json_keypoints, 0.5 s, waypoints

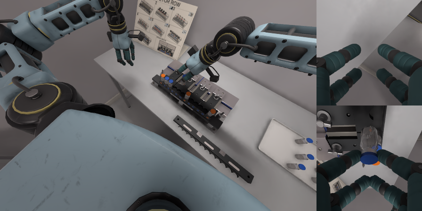R 445 111 196, 10 44 -89, -97 22 0, 15, tips 18 -16 130, 19 16 131, -19 6 127, -19 -5 127. L 387 369 195, 0 0 -100, -89 -46 0, 20, tips 19 18 131, 19 -18 131, -19 -18 131, -19 18 131. Base. Camera 107 34 550, 38 23 -90, 52 -86 0
{"right": {"points": [433.0, 58.6, 303.1, 462.2, 107.2, 195.9, 427.8, 115.1, 195.9], "thumb": [18.5, -15.8, 130.1], "index": [18.6, 15.7, 130.5], "middle": [-18.6, 6.5, 126.8], "ring": [-18.6, -5.1, 126.8]}, "left": {"points": [386.5, 369.5, 314.5, 369.0, 360.3, 194.5, 404.4, 378.6, 194.6], "thumb": [18.5, 18.0, 131.3], "index": [18.6, -18.1, 130.8], "middle": [-18.6, -17.8, 131.0], "ring": [-18.6, 17.9, 130.9]}, "base": [0.0, 0.0, 0.000]}

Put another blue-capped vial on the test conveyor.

{"right": {"points": [426.4, 91.8, 254.3, 448.0, 143.6, 147.7, 428.2, 147.9, 147.7], "thumb": [18.5, -3.1, 125.5], "index": [18.6, -5.0, 121.5], "middle": [-18.6, -2.6, 122.6], "ring": [-18.6, 4.1, 121.8]}, "left": {"points": [386.4, 369.0, 314.6, 369.0, 359.7, 194.6, 404.3, 377.9, 194.7], "index": [18.6, -17.6, 131.6], "middle": [-18.6, -17.6, 131.1], "ring": [-18.6, 17.6, 131.1]}, "base": [-0.1, 0.1, 0.000]}
